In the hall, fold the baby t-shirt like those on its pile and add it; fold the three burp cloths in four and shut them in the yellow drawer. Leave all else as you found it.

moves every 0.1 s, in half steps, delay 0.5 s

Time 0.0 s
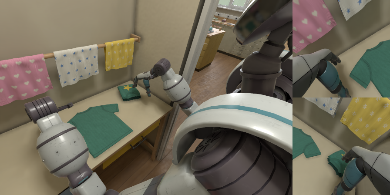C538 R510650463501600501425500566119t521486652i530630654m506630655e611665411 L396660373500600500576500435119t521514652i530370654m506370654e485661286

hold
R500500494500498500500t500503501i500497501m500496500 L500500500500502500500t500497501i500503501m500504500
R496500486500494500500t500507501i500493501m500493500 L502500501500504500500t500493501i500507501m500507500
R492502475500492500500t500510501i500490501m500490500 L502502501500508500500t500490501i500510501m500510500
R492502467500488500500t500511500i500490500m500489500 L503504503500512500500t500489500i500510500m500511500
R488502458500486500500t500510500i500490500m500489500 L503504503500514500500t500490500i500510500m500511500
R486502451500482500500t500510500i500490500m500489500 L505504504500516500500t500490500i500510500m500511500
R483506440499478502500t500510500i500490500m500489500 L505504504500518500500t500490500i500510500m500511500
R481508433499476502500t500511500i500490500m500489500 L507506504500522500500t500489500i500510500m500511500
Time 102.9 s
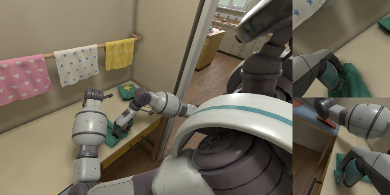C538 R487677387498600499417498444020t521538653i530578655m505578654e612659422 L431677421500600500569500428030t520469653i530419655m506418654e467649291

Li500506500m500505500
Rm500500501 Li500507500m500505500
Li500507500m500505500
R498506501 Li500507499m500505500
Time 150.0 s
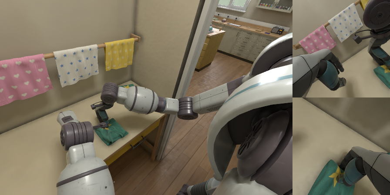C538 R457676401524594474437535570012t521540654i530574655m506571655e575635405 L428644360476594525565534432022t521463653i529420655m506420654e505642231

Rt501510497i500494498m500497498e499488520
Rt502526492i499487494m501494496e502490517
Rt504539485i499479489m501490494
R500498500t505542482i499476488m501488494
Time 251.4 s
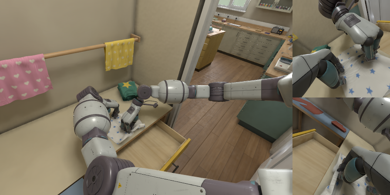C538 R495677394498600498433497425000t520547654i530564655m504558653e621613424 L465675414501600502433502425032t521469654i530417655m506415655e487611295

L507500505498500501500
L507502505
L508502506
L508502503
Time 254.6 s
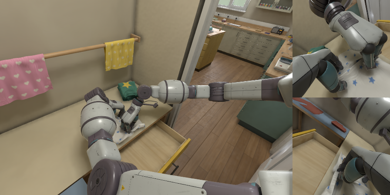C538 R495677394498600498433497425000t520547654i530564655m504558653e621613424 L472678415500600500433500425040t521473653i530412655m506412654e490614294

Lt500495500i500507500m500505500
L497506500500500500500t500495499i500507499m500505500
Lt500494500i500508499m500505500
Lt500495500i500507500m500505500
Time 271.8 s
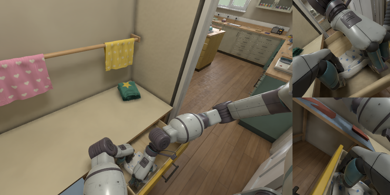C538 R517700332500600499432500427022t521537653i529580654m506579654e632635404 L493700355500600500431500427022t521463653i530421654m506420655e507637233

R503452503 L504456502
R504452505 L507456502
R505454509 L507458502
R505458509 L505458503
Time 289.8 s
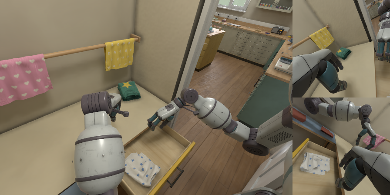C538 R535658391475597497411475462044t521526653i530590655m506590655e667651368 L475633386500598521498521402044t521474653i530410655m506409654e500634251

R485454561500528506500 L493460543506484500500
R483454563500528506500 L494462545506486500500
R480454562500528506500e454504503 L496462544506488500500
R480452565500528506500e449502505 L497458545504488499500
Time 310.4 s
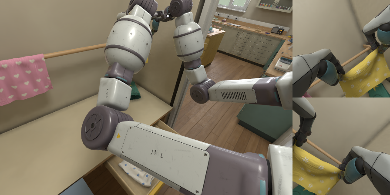C538 R512562478484595528432469566000t520548653i531563655m507563655e594611415 L479561443487594530561532427000t516448651i529435655m506431656e481584314

R503538458494496500500 L501538459
R500538457 L500538457497498500500
R497540457497498500500 L498538459
R497538457497496500500e527526485 L497540457496498501500
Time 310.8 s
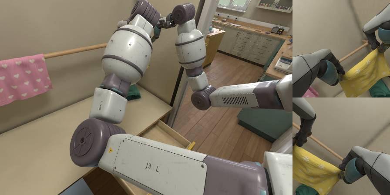C538 R513568469483595527431469565000t520548653i531563655m507563655e597618410 L481568434486595529561531427000t516448651i529435655m506431656e479589306

R498540459e543520500 L497538457
R501538462497498500500e537522494 L501540459496498501500
R501542459494496500500e524526479 L501540459
R500536457 L501538459496498498500
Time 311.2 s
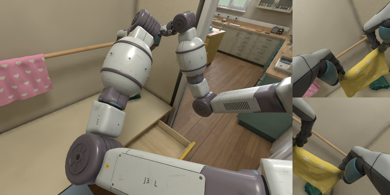C538 R513576460482595524429471565000t520548653i531563655m507563655e599625403 L481576425486595527562530427000t516448651i529435655m506431656e478596298

R500536457496498498500 L500536457496500498500
R500536457496498498500 L500538457496500498500
R501536459496496498500 L501536459496500498500e496514456
R503538458495496497500 L501536459495498497500
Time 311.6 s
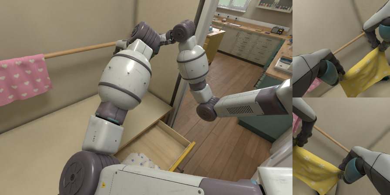C538 R513585451482596522428472563000t520548653i531563655m507563655e606630401 L481584416484596524563529428000t516448651i529435655m506431656e477601289

R501536456 L501534459
R500536457496498498500e528516489 L503538458496498498500
R500536457497498497500e541508507 L501536456493498498500
R504536459496498495500e534508502 L503536458
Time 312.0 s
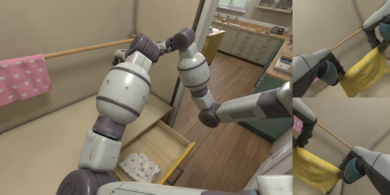C538 R513593442482597519426474563000t520548653i531563655m507563655e609636395 L481592407485596522563526427000t516448651i529435655m506431656e477605279

R504536459495498497500 L503536460496500498500
R503538458495496497500 L503540458495500497500
R500536457496496498500 L503534458
R504536459496498498500 L503536458496498498500
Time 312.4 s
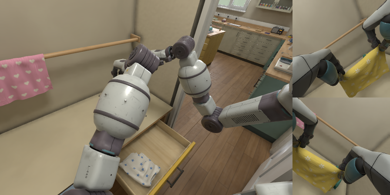C538 R514600433484597516425477562000t520548653i531563655m507563655e615639392 L481600397487597518565523427000t516448651i529435655m506431656e477609270

R505538461496498498500 L505538461496498498500
R507536462497498497500 L505538461495500497500
R507536459496498495500 L504536459495500497500e514518458
R506534455496500495500 L500534452495498497500e517518459
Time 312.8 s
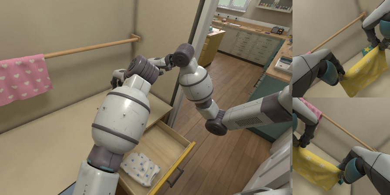C538 R514608424485598513423480561000t520548653i531563655m507563655e619643388 L482608389488598516565520427000t516448651i529435655m506431656e478612260

R506530452497500497500 L505534451e515514460
R507530462499500496500 L504532459496500498500e508508461
R507528465499500496500 L501530462496500498500e505504463
R507524465497500497500 L500526460497500497500
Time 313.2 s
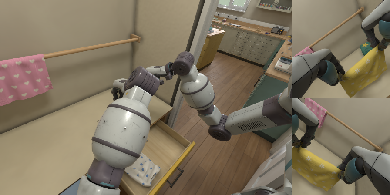C538 R516617417487599510422484561000t520548653i531563655m507563655e623647382 L483616382489599512565516426000t516447651i529435655m506431656e480615252

R507520465497500497500 L501522459497498497500
R506514468 L500516460
R505512469500500497500 L500516463
R501492489502500499500 L499494487500500500500 B500500500
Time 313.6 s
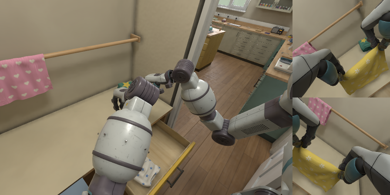C538 R517623410490599508422487561000t520548653i531563655m507563655e627649377 L485623376491599510566513426000t516447651i529435655m506431656e483618245

R499484493501500502500 L499486493
hold
hold
hold
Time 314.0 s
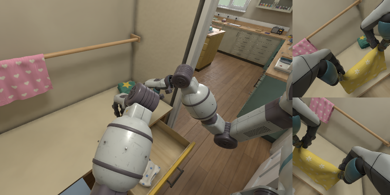C538 R519628406491599506422489561000t520548653i531563655m507563655e629651373 L487627372493599509566511426000t516447651i529435655m506431656e485619240

L499500496500500500500 B500500500
Le511512504
L497502497e520522504
Le522526507
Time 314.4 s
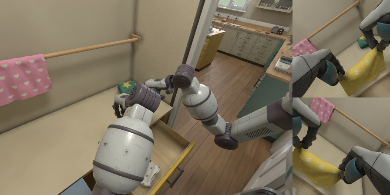C538 R518626405490599506422489561000t520548653i531563655m507563655e628651374 L487626371493599509566511426000t516447651i529435655m506431656e485619241

hold
hold
hold
hold
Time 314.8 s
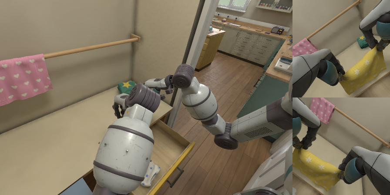C538 R518626405490599506422489561000t520548653i531563655m507563655e628651373 L487626371494599509566511426000t516447651i529435655m506431656e487621242

hold
Le511510504
Le532532512
Le552550521
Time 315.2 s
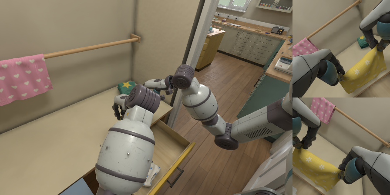C538 R518626405490599507422488561000t520548653i531563655m507563655e628651373 L487626371494599509566511426000t516447651i529435655m506431656e488623243

Le561556527
Le563554530
Le565550531
Le567548534
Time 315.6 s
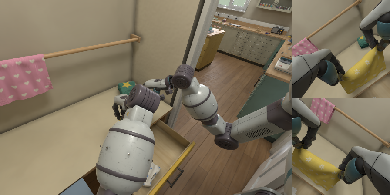C538 R518626405490599507422488561000t520548653i531563655m507563655e628651373 L487626371494599509566511426000t516447651i529435655m506431656e491626244

Le570544537
Le571542539
Le571538542
L501500502e556528534
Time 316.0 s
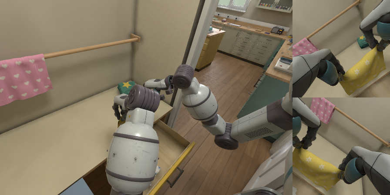C538 R518626405491599506422489561000t520548653i531563655m507563655e628651373 L487626371494599509566510426000t516447651i529435655m506431656e504637249

Le526512517
hold
hold
hold
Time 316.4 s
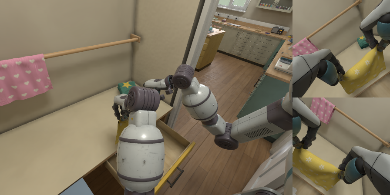C538 R518626405491599507422489561000t520548653i531563655m507563655e628651373 L487626371494599509566510426000t516447651i529435655m506431656e519646257

R500504500 L500504500
R501508502 L500508500
R501514502500500497500 L498514501
R500516503 L497516503499500498500
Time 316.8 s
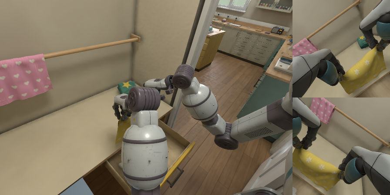C538 R518626405491599507422488561000t520548653i531563655m507563655e628651373 L487626371494599508566510426000t516447651i529435655m506431656e523647259

R498520501497500497500 L496520501
R497522503497500497500 L494522502497500500500
R494522505 L490522506497500500500
R489524512500500497500 L486522512499500498500
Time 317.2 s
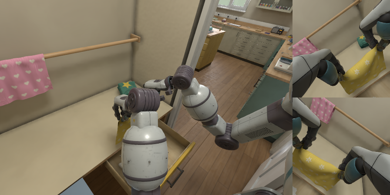C538 R518628405491599507422489561000t520548653i531563655m507563655e629651373 L487628371494599508566510426000t516447651i529435655m506431656e523648259

R483524517497500497500 L480522517497500497500
R476522521497500497500 L475524520
R471520525497500497500e491486532 L469520522497500497500
R470520526497500497500e495478552 L467520523496500495500
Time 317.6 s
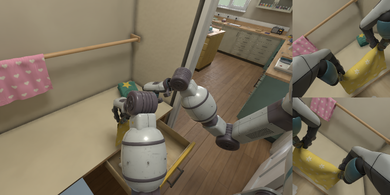C538 R518632406493600505422491561000t520548653i531563655m507563655e630651372 L486633372494600506566509426000t516447651i529435655m506431656e524648258

R471518531497500497500e490480543 L467518526
R471520528497500497500e480488523 L470520526497498497500
R470518526497500497500e476492513 L469520525497498497500
R469518525497500497500e475490511 L469518525496500498500
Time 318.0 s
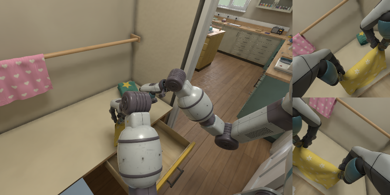C538 R513637410496600504421494561000t520548653i531563655m507563655e628650375 L481638375496600504566506425000t516447651i529435655m506431656e522647260

R470520526497500497500 L469518525496500498500
R470520526497500497500 L469522525497500497500
R473524527497500497500 L469524525497500497500i499526487
R471522525497500497500 L470522526497500497500
